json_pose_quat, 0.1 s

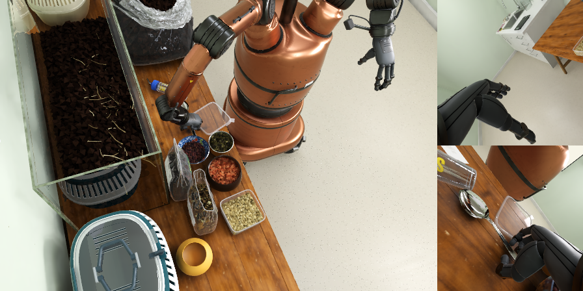R 229 -486 1, 0 -11 -99, -2 99 -11, 13, tips 14 21 90, 14 58 92, 5 36 62, -8 34 55. L 462 -13 416, 0 0 -100, -100 0 0, 81, tips 13 10 103, 18 -89 104, 3 -89 105, -11 -90 102. Camera 929 -712 1180, -44 23 -87, 35 93 7
{"right": {"position": [0.229, -0.486, 0.001], "rotation": [0.003, 0.010, -0.999, 0.053], "gripper": 0.013, "thumb": [0.014, 0.021, 0.090], "index": [0.014, 0.058, 0.092], "middle": [0.005, 0.036, 0.062], "ring": [-0.008, 0.034, 0.055]}, "left": {"position": [0.462, -0.013, 0.416], "rotation": [0.001, 0.706, -0.708, 0.000], "gripper": 0.081, "thumb": [0.013, 0.010, 0.103], "index": [0.018, -0.089, 0.104], "middle": [0.003, -0.089, 0.105], "ring": [-0.011, -0.090, 0.102]}}

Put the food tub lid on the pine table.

{"right": {"position": [0.229, -0.489, -0.001], "rotation": [0.003, 0.010, -0.998, 0.054], "index": [0.014, 0.057, 0.092]}}
